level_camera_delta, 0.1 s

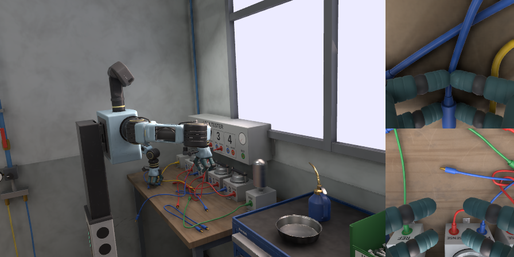R 26 474 1414, 0 100 0, -44 0 90, 23, tips 18 -20 109, 19 20 109, -19 20 109, -19 -20 109. L -291 684 1823, -2 100 1, 38 0 92, 0, tips 19 7 107, 19 -6 108, -19 -12 107, -19 11 107. Base. Camera 674, -1 17 99, 100 7 0

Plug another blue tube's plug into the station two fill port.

R500500500500500500499i500501500m500500500r500500500 L500493501500500500500t500484484i500522473m500523476r500478477 B500500500
